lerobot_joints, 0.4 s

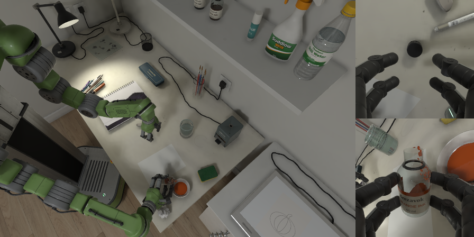R joints 14 4 54 28 92 -100 83, 620 -111 72, 30 82 -49, 44 -57 -69, 34, tips 18 -25 145, 18 25 146, -18 25 146, -18 -25 146. L joints -8 -3 51 66 117 151 12, 511 135 60, 0 0 -100, 39 92 0, 44, tips 18 30 147, 18 -30 147, -18 -30 147, -18 30 147. Torso joints 628. Camera 707 -339 1081, -6 49 -87, 99 10 -1
{"right_j1.pos": 14.5, "right_j2.pos": 4.1, "right_j3.pos": 54.5, "right_j4.pos": 28.2, "right_j5.pos": 91.9, "right_j6.pos": -100.3, "right_j7.pos": 82.9, "right_grip.pos": 27, "right_thumb_x.pos": 18.4, "right_thumb_y.pos": -25.2, "right_thumb_z.pos": 145.5, "right_index_x.pos": 18.4, "right_index_y.pos": 25.0, "right_index_z.pos": 145.5, "right_middle_x.pos": -18.4, "right_middle_y.pos": 25.1, "right_middle_z.pos": 145.5, "right_ring_x.pos": -18.4, "right_ring_y.pos": -25.3, "right_ring_z.pos": 145.7, "left_j1.pos": -8.3, "left_j2.pos": -3.2, "left_j3.pos": 51.2, "left_j4.pos": 66.3, "left_j5.pos": 117.0, "left_j6.pos": 151.3, "left_j7.pos": 12.4, "left_grip.pos": 35, "left_thumb_x.pos": 18.4, "left_thumb_y.pos": 30.0, "left_thumb_z.pos": 146.7, "left_index_x.pos": 18.4, "left_index_y.pos": -29.6, "left_index_z.pos": 146.6, "left_middle_x.pos": -18.4, "left_middle_y.pos": -29.6, "left_middle_z.pos": 146.6, "left_ring_x.pos": -18.4, "left_ring_y.pos": 29.5, "left_ring_z.pos": 146.6, "t1.pos": 627.8}

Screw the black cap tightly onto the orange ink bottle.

{"right_j1.pos": 16.3, "right_j2.pos": 6.4, "right_j3.pos": 46.3, "right_j4.pos": 31.6, "right_j5.pos": 101.8, "right_j6.pos": -101.6, "right_j7.pos": 55.4, "right_grip.pos": 16, "right_thumb_x.pos": 18.4, "right_thumb_y.pos": 8.7, "right_thumb_z.pos": 129.5, "right_index_x.pos": 18.4, "right_index_y.pos": -22.0, "right_index_z.pos": 118.5, "right_middle_x.pos": -18.4, "right_middle_y.pos": -21.8, "right_middle_z.pos": 118.5, "right_ring_x.pos": -18.4, "right_ring_y.pos": 21.7, "right_ring_z.pos": 118.6, "left_j1.pos": -8.3, "left_j2.pos": -3.2, "left_j3.pos": 51.2, "left_j4.pos": 66.3, "left_j5.pos": 117.0, "left_j6.pos": 151.3, "left_j7.pos": 12.4, "left_grip.pos": 35, "left_thumb_x.pos": 18.4, "left_thumb_y.pos": 30.2, "left_thumb_z.pos": 146.8, "left_index_x.pos": 18.4, "left_index_y.pos": -30.3, "left_index_z.pos": 146.6, "left_middle_x.pos": -18.4, "left_middle_y.pos": -30.3, "left_middle_z.pos": 146.6, "left_ring_x.pos": -18.4, "left_ring_y.pos": 30.3, "left_ring_z.pos": 146.6, "t1.pos": 627.9}
